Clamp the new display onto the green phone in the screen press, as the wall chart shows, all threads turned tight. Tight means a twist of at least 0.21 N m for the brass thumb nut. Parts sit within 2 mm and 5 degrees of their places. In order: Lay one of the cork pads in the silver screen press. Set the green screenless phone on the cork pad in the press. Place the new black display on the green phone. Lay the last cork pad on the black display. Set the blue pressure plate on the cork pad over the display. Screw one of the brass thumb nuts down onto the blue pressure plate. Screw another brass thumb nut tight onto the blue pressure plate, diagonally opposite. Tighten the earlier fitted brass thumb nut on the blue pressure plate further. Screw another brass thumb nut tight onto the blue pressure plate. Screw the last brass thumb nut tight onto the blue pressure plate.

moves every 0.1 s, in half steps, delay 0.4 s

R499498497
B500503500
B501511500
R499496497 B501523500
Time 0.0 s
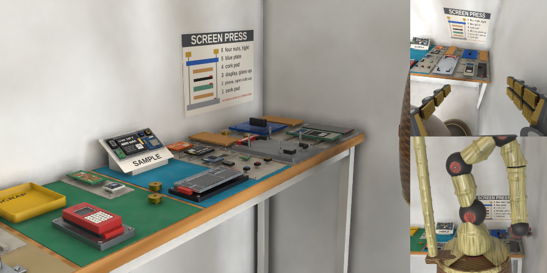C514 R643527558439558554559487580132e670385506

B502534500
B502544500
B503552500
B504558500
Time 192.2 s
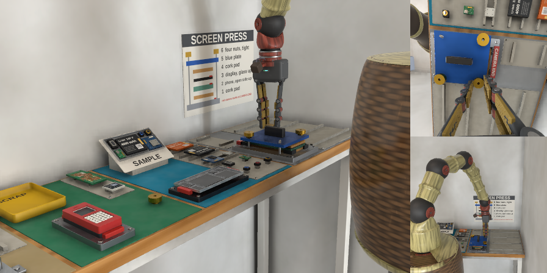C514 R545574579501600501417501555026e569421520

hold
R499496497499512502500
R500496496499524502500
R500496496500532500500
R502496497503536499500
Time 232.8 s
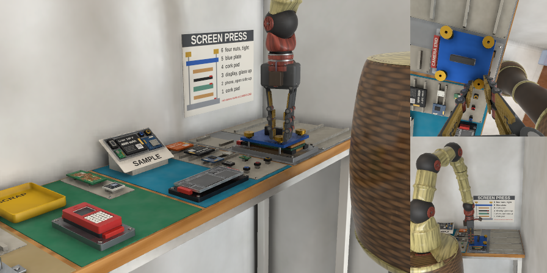C514 R545573542501600501584500446026e566408505

R499498497502616501500
R501498498502616501500
R501498498502616501500
R502498497502616501500
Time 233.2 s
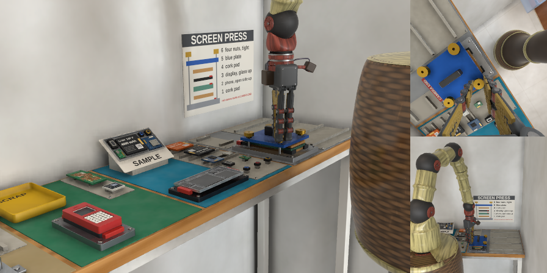C514 R546573542501600501518500402026e566408505

R502498497502616501500
R500498496502616501500
R500498496502616501500
R500498496502616501500
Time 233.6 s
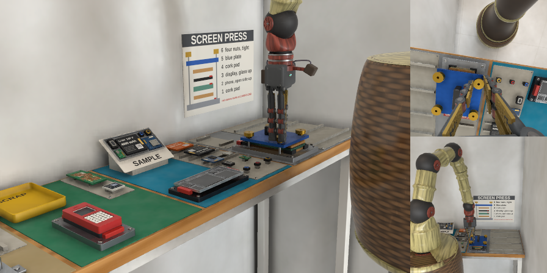C514 R546573542501600500441501419026e566408504

R500498496501616503500
R500498496501616503500
R499498497501618503500
R499498497500618500500
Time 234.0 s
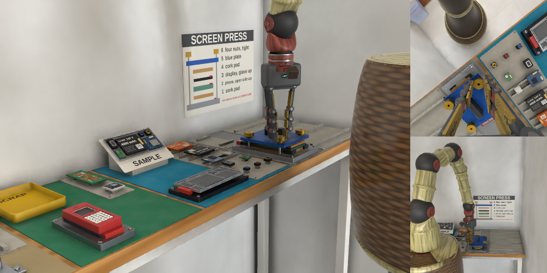C514 R546573542501600501401501488026e567408504

R499498497502616501500
R499498497502616501500
R499498497502616501500
R499498497502616501500
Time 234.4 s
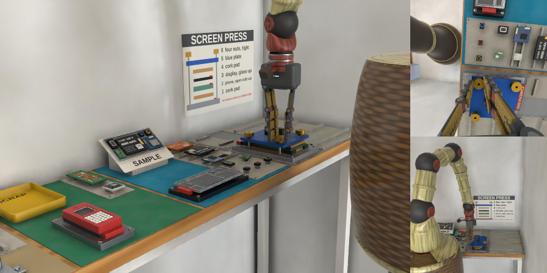C514 R546573542501600501423500564026e567408504

R499498497502616501500
R499498497502612501510
R499498497502594501509
R499498497502570501500
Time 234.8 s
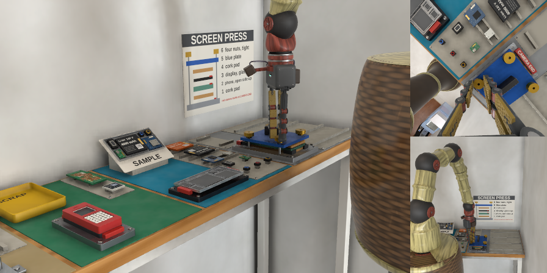C514 R546573542501600500494500600026e567409504

R499498497502540501500
hold
hold
R501496498
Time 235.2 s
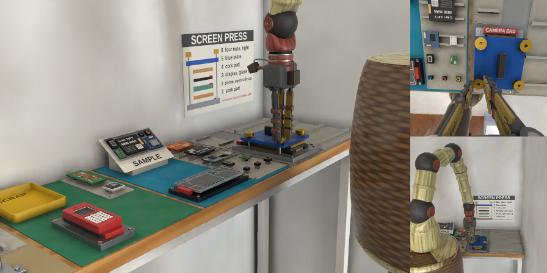C514 R545573542501600500565500576026e567409504

hold
hold
hold
R501496498500454500500
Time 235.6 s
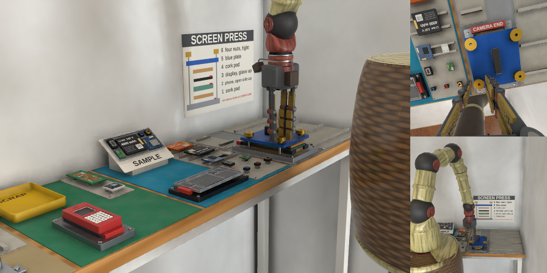C514 R545573542500600500577500564035e567409504

R501496498500408500500
R502496497500384500500
R502496497500382500500
R501496498500382500500
R501496498501382498500
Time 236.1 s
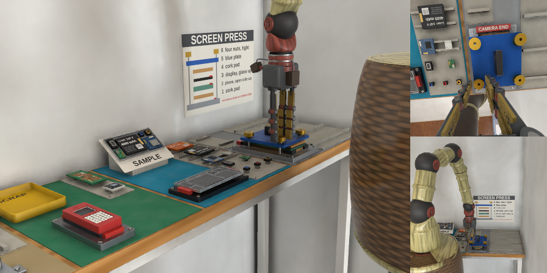C514 R545573542500600500563499578035e567409503

R501496498501382498500
R499496497498380499500
R501496498498382499500
R501498498498382499500
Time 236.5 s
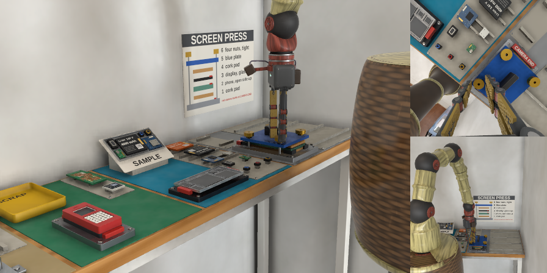C514 R546573542500600501485499599035e567409504

R502498497500382500500
R502498497500382500500
R502496497500382500500
R501496498500382500500
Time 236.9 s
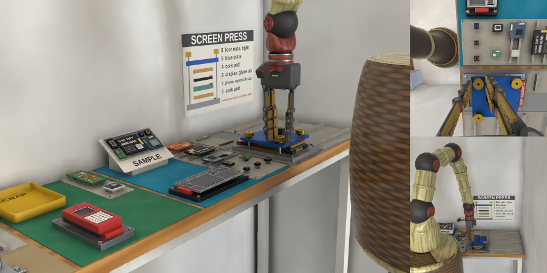C514 R545573542500600501417500555035e567408504

R501496498501382498500
R501498498499382497500
R499498497499382497500
R499496497500382500500
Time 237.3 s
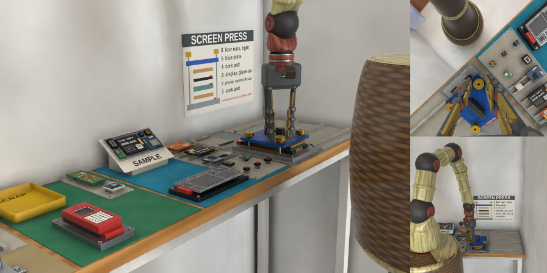C514 R546573542500600501403500476035e567408504

R501496498500382500500
R501496498500382500500
R500496500500382500500
R498496499500382500500
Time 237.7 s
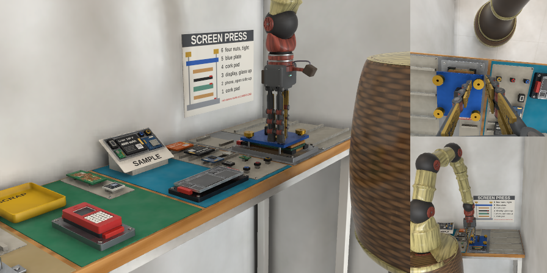C514 R545573542501600501453501412035e566408504

R501496498500382500500
R500498496499380497500
R502496497501382498500
R499496497500382500487
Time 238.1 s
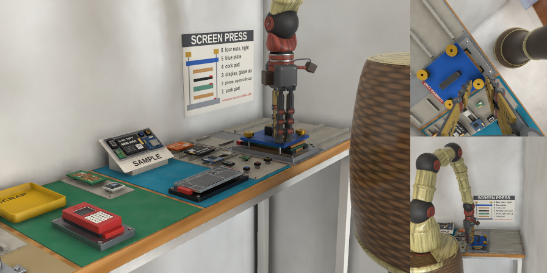C514 R545573542500600501533501406035e567408504

R501496498500386500500
R501498498498392499500
R502498497500418500500
R499498497500454500500
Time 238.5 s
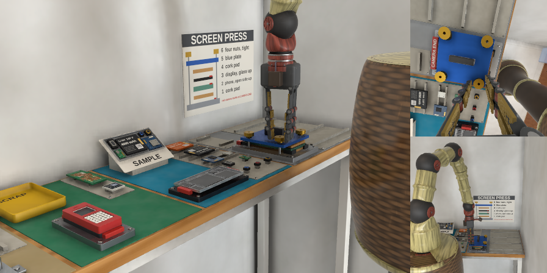C514 R545573542500600501592500461035e566408505

R502496497500518500500
R499496497500578500500
R499496497502610501500
R499496497502616501494
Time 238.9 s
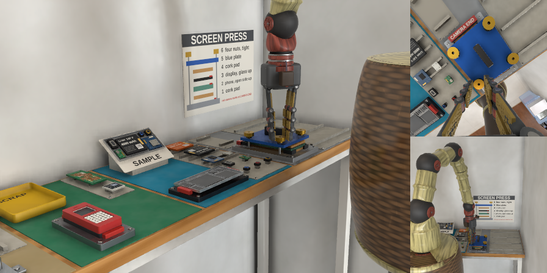C514 R546573542500600501597500526026e566408505

R499496497502616501500
R501496498500616500500
R501496498501616503500
R501496498501618503500
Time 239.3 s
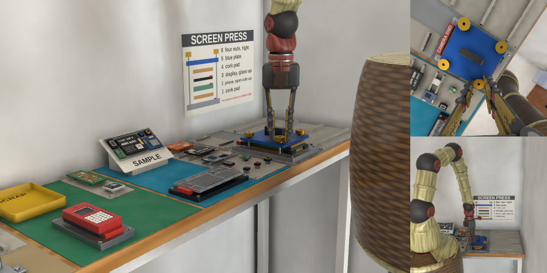C514 R545573542500600501597500475026e566408505

R501496498502618501500
R501496498500616500500
R499496497502616501500
R499496497502616501500
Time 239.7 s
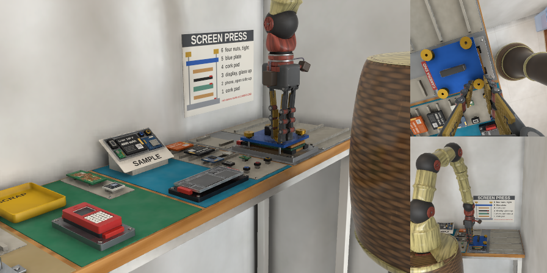C514 R546573542500600501548501412026e566408505

R501496498502616501500
R501498498502616501500
R502498497502616501500
R500498496502616501500
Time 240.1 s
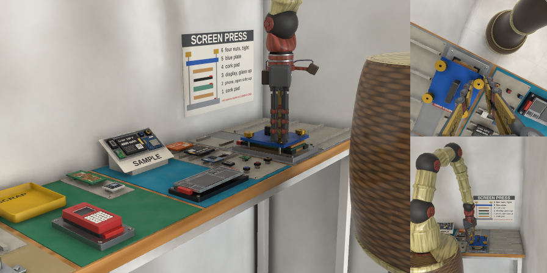C514 R546573542500600501468501405026e567408504

R500498496502616501500
R500498496502616501500
R500498496501616503500
R499498497501616503500
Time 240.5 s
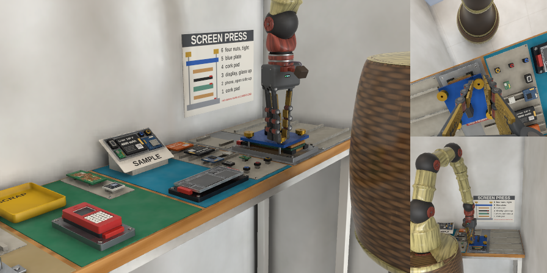C514 R546573542501600501409501458026e567408504

R499498497501616503500
R499498497502616501500
R499498497502616501500
R499498497502616501500
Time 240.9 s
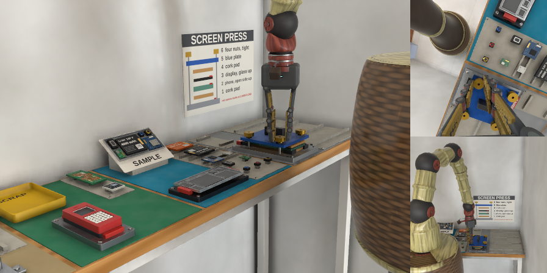C514 R546573542500600501407500538026e567408504

R499498497502618501500
R499498497502618501500
R499498497503616502500
R499498497503612502510
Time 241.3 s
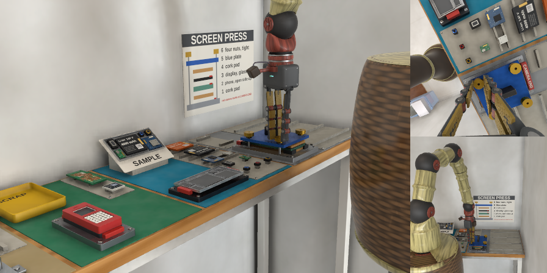C514 R546573542501600500464500593026e567409504

R499498497502594501509
R499498497500570500500
R499498497500538500500
R502496497502514501500
